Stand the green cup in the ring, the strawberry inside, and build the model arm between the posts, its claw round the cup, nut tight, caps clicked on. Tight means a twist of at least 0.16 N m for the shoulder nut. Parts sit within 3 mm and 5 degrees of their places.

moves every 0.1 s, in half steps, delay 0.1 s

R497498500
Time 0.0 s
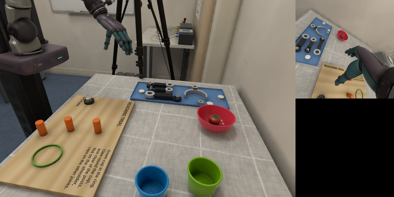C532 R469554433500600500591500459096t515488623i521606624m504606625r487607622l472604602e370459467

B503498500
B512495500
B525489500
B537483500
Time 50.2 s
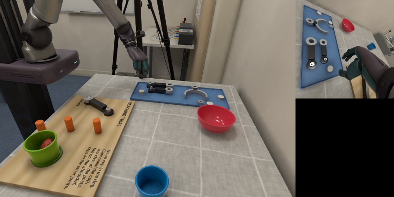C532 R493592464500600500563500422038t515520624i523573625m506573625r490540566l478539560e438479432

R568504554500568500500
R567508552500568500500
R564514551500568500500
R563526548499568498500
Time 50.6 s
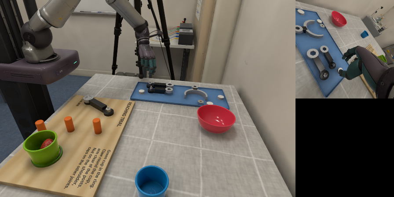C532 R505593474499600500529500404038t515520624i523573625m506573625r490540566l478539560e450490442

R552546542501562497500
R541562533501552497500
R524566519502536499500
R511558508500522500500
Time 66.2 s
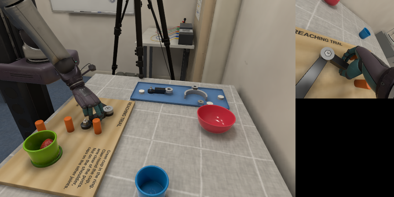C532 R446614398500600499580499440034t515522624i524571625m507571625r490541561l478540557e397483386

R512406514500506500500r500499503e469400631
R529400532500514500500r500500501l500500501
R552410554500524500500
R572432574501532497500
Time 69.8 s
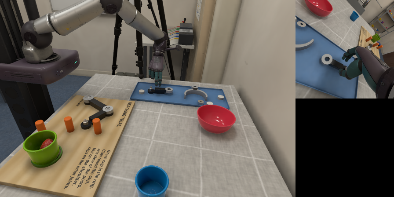C532 R516608468500600500483500402036t515521624i524572625m507572625r490540566l478539559e462510446

R497544495502492499500
R496540497
R497532499
R497520499
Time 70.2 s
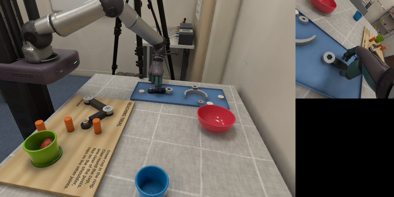C532 R516615467500600500487500401036t515521624i524572625m507572625r490540566l478539559e463513446

R499508498
hold
hold
Rt500504500i500495500m500495500
hold
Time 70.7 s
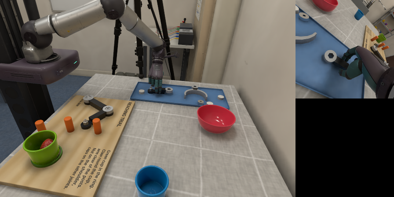C532 R516618467500600500488500401036t515521624i524572625m507572625r490540566l478539559e464515446

Rt500504500i500495500m500495500
Rt500503500i500495500m500495500
Rt500503500i500495500m500495500
Rt500503500i500495500m500495500
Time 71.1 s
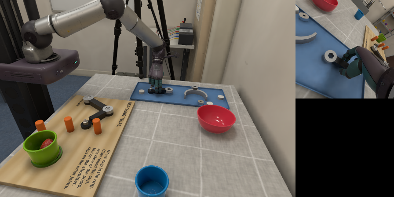C532 R516618467500600500488500401025t515526624i524566625m507566625r490540566l478539559e464515446

Rt500499500i500495500m500497500
Rt501511497i499495498m499495497r500500499l501500499
Rt502525492i498490496m499490495r500500497l501500497
Rt503534486i498486494m499486493
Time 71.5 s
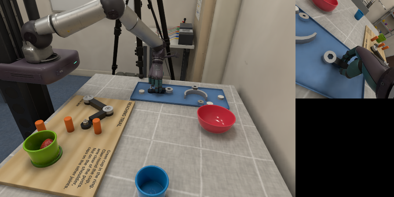C532 R516618467500600500488500401021t515526624i524562626m506562625r490540565l479539559e464515446

Rt503532487r500500497l501500497
Rt503532487i497484494m499485493r500500497
R497494499i497484494l500500498
R497476499r500500497l500500498
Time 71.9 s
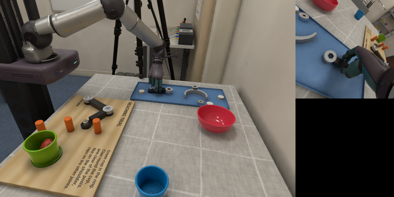C532 R516618467500600500488500401018t515529624i524562625m506562625r490540561l479539556e464515446

R497450499
R497418495r500501497l500501498
R491392487500496500500
R476384472500486500500
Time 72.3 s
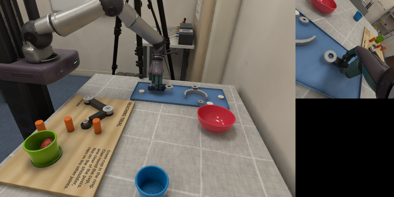C532 R516612467500600500488500401018t515529624i524562625m505562625r490540558l479540553e462511445

R458388452500474500500r500501499l500501499
R440412428500462500500
R426438410500454500500
R417466397498448501500r499501499l500501499
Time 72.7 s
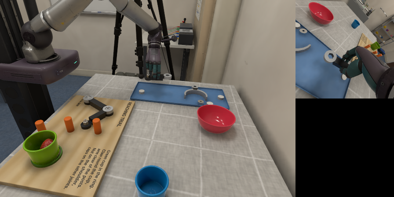C532 R511594461501600500499500400018t515529624i524562625m505562625r490541557l478541552e453495437

R412484393498446501500
R411494391498444501500
R409498392500444500500
R408498390500444500500
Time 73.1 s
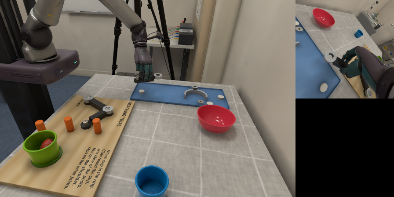C532 R498590444501600500529500404018t515529624i524562625m505562625r490542556l478542551e437480425

R408498390500446500500
R408498390500446500500
R409500392501446502500
R408500393500444500500e382460492
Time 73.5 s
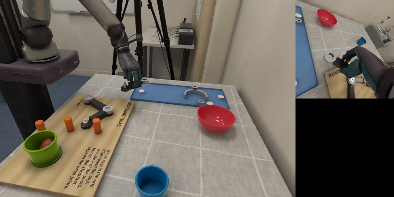C532 R483590425501600500558499418018t515529624i524562625m505562625r490542556l478542551e417469419

R409500395500444500500e389470492
R411498398500446500500e396480484
R416498405501450502500e401492472
R419500410501452502500e400504454
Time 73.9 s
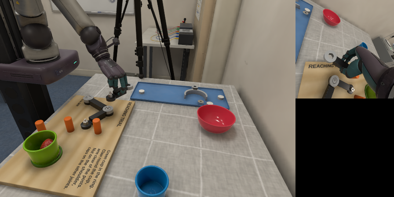C532 R469590408501600500580499441018t515529624i524562625m505562625r490542556l478542551e398463417

R425502416500456500500e392518440
R427500417500458500500e383530432
R426500410500456500500
R423504405499454498500
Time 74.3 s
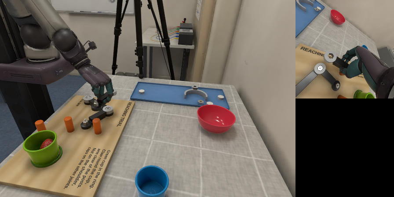C532 R457590394500600501593500464018t515529624i524562625m505562625r490542556l478542551e382465408

R424512407499460498500
R431522419499468498500
R451534443500480500500
R470542466
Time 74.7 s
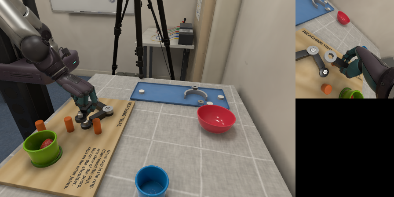C532 R445592379500600500599500486018t515529624i524562625m505562625r490542556l478542551e363474398

R488534486
R496518497498498501500
R500504500
hold
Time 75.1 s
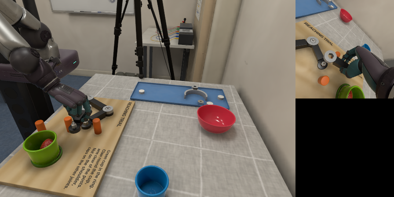C532 R441598374500600500600500491018t515529624i524562625m505562625r490542556l478542551e359479392

hold
hold
hold
R501500502
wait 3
R490514503502500499500
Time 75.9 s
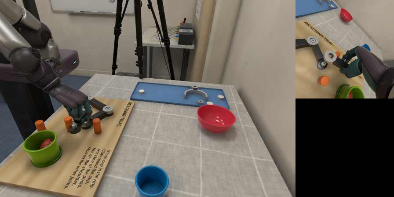C532 R441598374500600500600500491018t515529624i524562625m505562625r490542556l478542551e359479392

R482532505502498499500
R478550505
R484556504
R490552503t502532487i497483493m500486494r500501500
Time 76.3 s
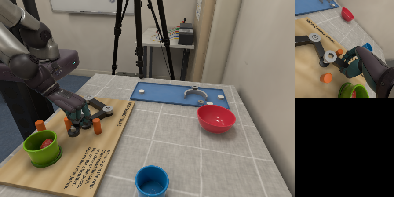C532 R439603375500600501600500492018t515529624i524562625m505562625r490542556l478542551e357483389

R496542502
R498526501
hold
hold
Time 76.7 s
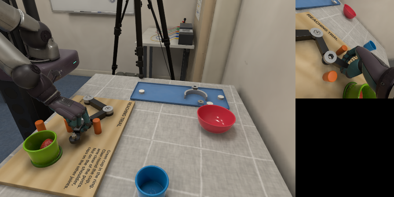C532 R438610375500600501600500492018t514529624i523562625m506562625r490543556l478542551e356489383

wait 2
R501500502500502500500
R501502502499506498500
R501504502
R499508503
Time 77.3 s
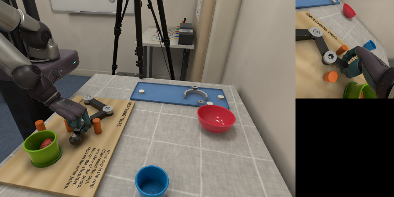C532 R438610375501600500600499491018t514529624i523562625m506562625r490543556l478542551e356490383

R498510501498502501500
R498512501
R501512502
R499514503
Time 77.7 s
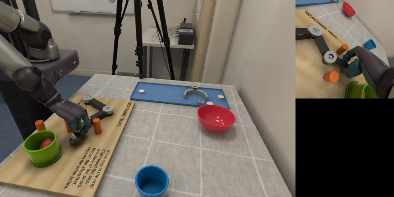C532 R438612375501600500599499489018t514529624i523562625m506562625r490543556l478542551e356491382

R499514503
R499514503
R499510503t505532487m500485493
hold
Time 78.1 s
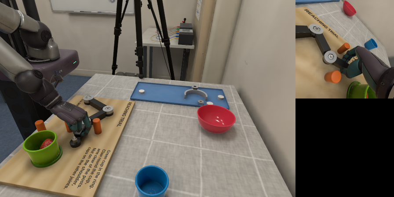C532 R438615375501600500599499489018t514529624i523562625m506562625r490543556l478542551e356493380

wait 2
Rt502517495i499492497m499492497
R499500503t499500500i499500500m499500500
Rt500498500i500502500m500502500
Rt500496500i500504500m500504500
R500500500t501495500i500506500m500506500r500499502l500499501
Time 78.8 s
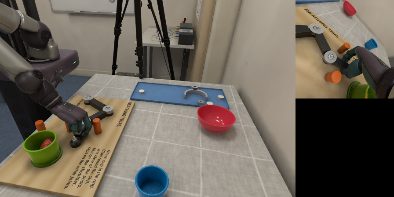C532 R438615375500600500599499489022t514527624i523563625m507564625r490543556l478542551e356493380

Ri500506500m500506500r500497503l501498505
R500498500t501499500i501503500m499503500r500498506l500499503
Rr500499504l501499505
R499486503l501499504
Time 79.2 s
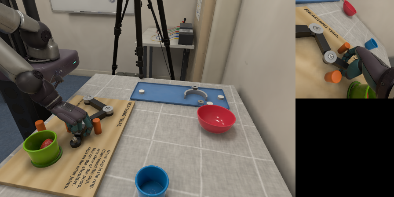C532 R438615375500600500599499489032t515523624i523570625m507570625r490540560l478540554e356494380

R499462503r500500502
R506430506r500500502l500500502
R517402514r500500502
R540396531500496500500r500500502l500500501
